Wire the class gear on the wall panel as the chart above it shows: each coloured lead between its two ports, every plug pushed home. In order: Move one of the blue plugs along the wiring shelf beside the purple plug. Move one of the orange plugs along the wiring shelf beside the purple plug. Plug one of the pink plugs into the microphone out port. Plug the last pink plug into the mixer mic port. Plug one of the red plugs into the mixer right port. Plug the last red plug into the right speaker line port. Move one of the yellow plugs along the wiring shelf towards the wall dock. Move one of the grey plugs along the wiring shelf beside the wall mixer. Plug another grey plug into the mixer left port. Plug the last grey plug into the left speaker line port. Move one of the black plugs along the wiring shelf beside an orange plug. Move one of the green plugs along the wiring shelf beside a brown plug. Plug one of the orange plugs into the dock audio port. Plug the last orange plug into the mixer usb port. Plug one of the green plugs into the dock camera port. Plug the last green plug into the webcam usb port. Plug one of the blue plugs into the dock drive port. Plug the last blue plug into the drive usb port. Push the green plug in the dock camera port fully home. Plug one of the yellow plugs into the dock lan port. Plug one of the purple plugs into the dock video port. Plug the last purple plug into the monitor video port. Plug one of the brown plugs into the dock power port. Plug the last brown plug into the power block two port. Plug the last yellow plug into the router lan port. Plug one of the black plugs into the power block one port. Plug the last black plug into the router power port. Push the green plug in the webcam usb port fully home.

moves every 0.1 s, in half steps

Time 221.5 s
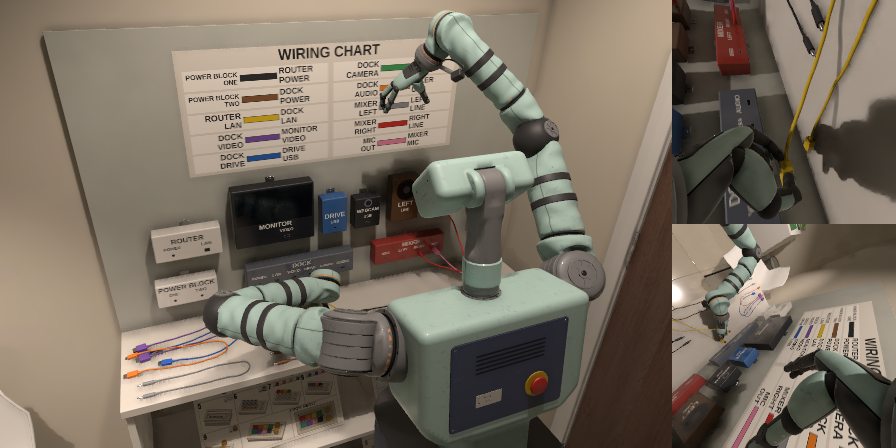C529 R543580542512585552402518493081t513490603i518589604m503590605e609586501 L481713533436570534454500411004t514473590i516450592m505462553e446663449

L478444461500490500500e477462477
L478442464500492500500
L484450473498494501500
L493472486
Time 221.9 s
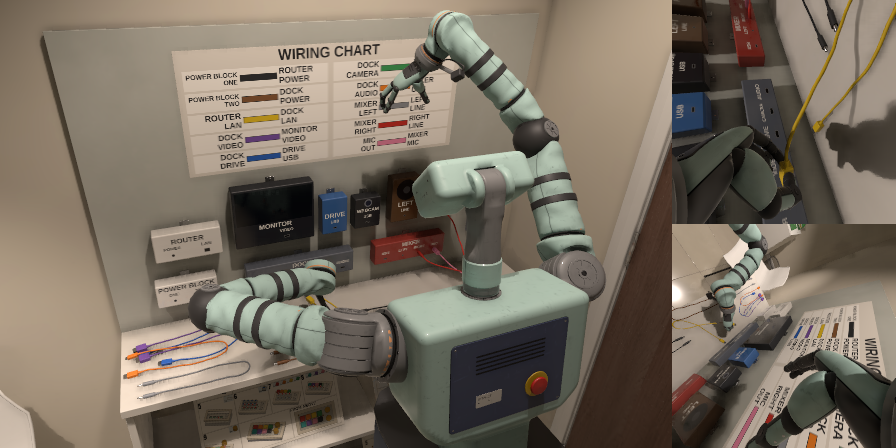C529 R543580542512585552402518493081t513490603i518589604m503590605e609586501 L477703526435570531458500409004t515473591i515450592m505462553e441655443

Lt503480487i504519486
Lt502484491i503516490m500499499
Lt502489494i503512493
L501486494t501490495i501511494
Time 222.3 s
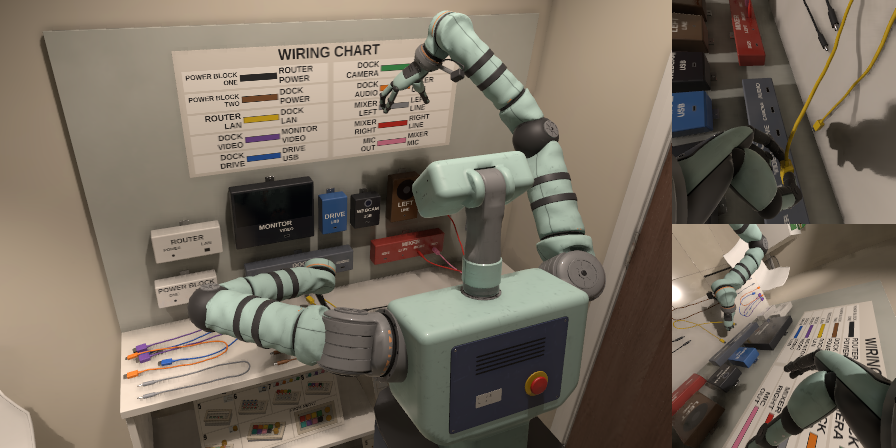C529 R543580542512585552402519493081t513490603i518589604m503590605e608586501 L476702526435570530458500409005t515473590i518450592m505461552e441655443

L500464490501498502500
L500440486501496502500
L498422480501496502500
L499414477502496503500t502488494i503512493m500501501
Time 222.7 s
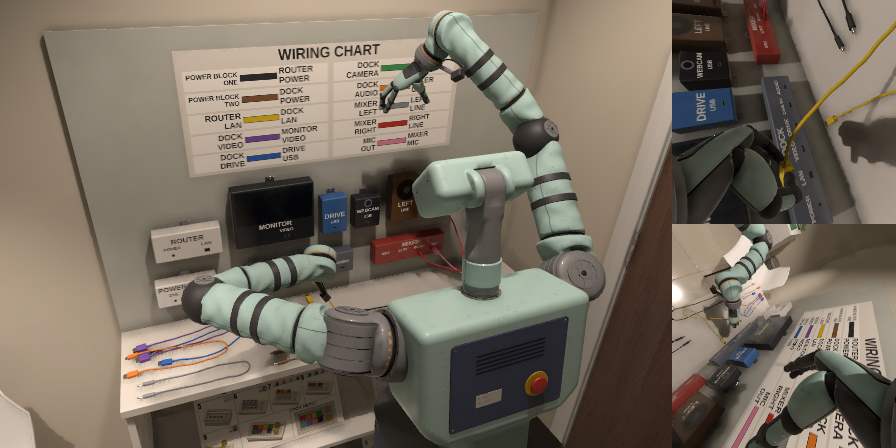C529 R543580542512585552402519493081t513490603i518589604m503590605e609586501 L475689522433568529460501408005t515473591i515450592m505461552e440649441

L499410477501496502500t502485492i503514491
L497408478499494503500t502483491i504516489e495444489
L494408480499494503500t502481489i504518487e500440490
L490408482501494502500t502480488i504519486
